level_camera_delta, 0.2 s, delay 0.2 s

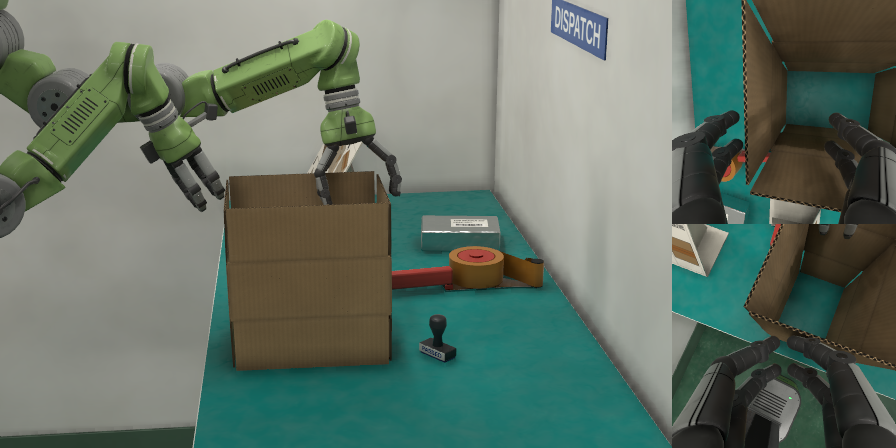R -231 498 1614, 39 90 17, 44 -2 -90, 7, tips 18 -12 147, 18 11 146, -18 11 147, -18 -11 146. L 30 506 1628, 17 97 -19, -98 16 -8, 100, tips 19 58 147, 18 -58 147, -18 -58 146, -18 58 146. Base. Camera 765, -1 32 95, 100 2 0

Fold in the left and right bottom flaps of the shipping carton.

R548507501500500500501t500500499i500500500m500500500r500500500 L458509499501502506500t500500500i500500500m500500500r500500500 B500500500
